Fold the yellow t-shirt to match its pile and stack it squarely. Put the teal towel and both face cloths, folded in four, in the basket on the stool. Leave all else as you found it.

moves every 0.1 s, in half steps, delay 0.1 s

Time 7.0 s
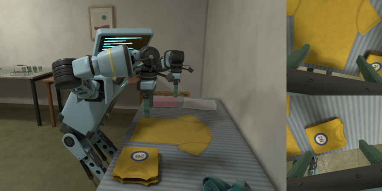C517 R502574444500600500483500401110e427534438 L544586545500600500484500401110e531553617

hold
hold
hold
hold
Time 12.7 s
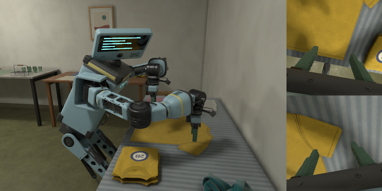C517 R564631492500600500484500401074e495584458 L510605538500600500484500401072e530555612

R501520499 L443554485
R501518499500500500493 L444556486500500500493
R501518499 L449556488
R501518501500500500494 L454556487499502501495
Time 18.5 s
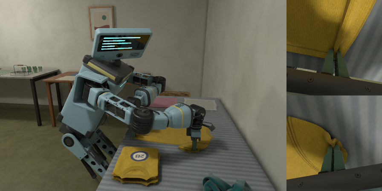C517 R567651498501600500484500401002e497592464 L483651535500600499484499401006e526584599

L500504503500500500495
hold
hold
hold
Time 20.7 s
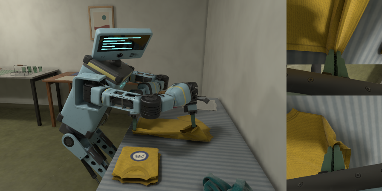C517 R570626520513597477483480404002e509579479 L484642541495595469485468406004e533585622

R509492549488500492500 L502498510483500503500
R509498549487500493500e519488550 L500498511483500503500
R507506551486500495500e517490555 L502500513484500502500
R507512551489500495500 L502502513484500502500
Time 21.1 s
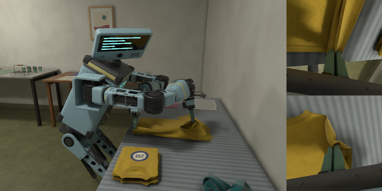C517 R572624531518593468481472406002e513577490 L485641544493590457486457411004e534589631

R509518549489500495500 L500504511483500503500
R509522546489500495500 L502504510483502503500
R507522542489500495500 L502504510486502503500
R507522539489500495500 L502504510486500503500
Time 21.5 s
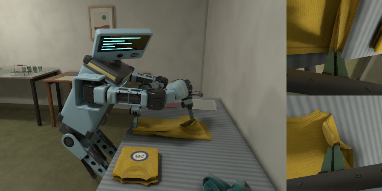C517 R574629542522589459480463409002e515579503 L485642547491584446487445417004e533594641

R505528538489500495500 L500506508484500502500
R505532535490500496500 L500506508486500500500
R504534531491500497500 L500506508487500502500
R505534527491500497500 L502508507489500503500e490512534
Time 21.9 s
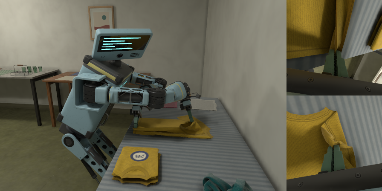C517 R575634549524585453478457412002e515582514 L485643548490578438487438423004e531599649

R504534523491500497500 L502508507489500503500
R503534520493500499500 L500508506489500500500
R502536516494500500500 L500508506490500502500
R502532513494500500500 L500508503493500502500
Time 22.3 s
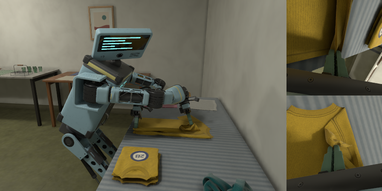C517 R576642554525582448478453415002e514586524 L485645550489573432488431428004e528602656

R502518507 L500506503
L500502500497500500500
hold
L500500500
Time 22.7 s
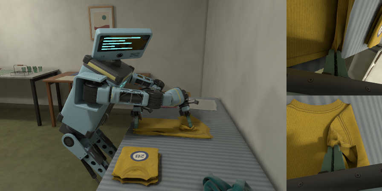C517 R576645555525581447478451416002e513588526 L485646550488570430489429430004e527603657

hold
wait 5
R502502507503500497500
R503504517504500496500
R504504523505498494500 L500502500
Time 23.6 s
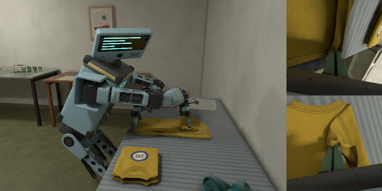C517 R576646556526581448477453415002e513588527 L485646550488571430489429430004e527603658

R503502520505496494510 L500502500500500500510
R502500513506498497507 L501500501504500498506
R502500510507498498509 L502500504507500498508
R502500507508498500500 L500498506507500498500
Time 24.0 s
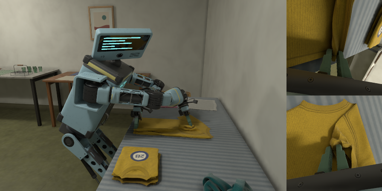C517 R577646560529582452477457413011e513588527 L486646550489572431488431429009e528602657

R502500507508498500508e502492489 L500498506507500498517
R502500507507500498500 L500498503508500500500
R502500507507500498500 L502498504508500500500
hold
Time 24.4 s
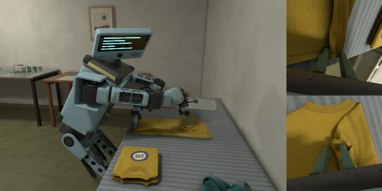C517 R577646562531585457477462410026e513587525 L486646551489576436488435425026e529599654

hold
hold
hold
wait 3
R502502510508498497500 L500502508511500497500
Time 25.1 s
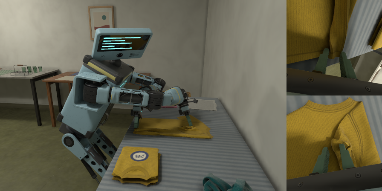C517 R577646562531585458478463410026e513587524 L486646552490577437488436424026e529599654

R503504520515496495500 L503504517523500496500
R504504523517494494500 L502504518528500496500
R504504523517494494500 L503504520528500496500e516464460
R504502523517496494500 L503504520527500495500e514462461
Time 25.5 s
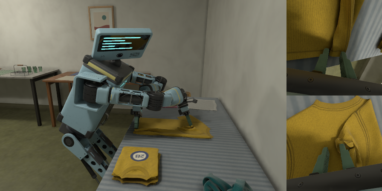C517 R578647566535588470480475405026e514589521 L486647556492587452486452414026e533592647

R504502523518496495500 L505504521527500495500
R505502527520496494500 L505504527531500496500
R507504531521496495500 L505504535535500495500
R505500535521494495500 L507502539537500493500
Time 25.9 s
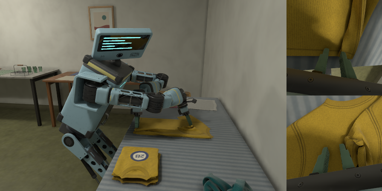C517 R579647572540590484482490402026e514590518 L487647562496596474484473405026e535585639

R504496534521494495500 L507498542535500495500
R501478534518496498500 L513482553532500495500
R494458530514498502500 L520464563528500496500
R482448502507498507500e508474477 L525456561516500498500
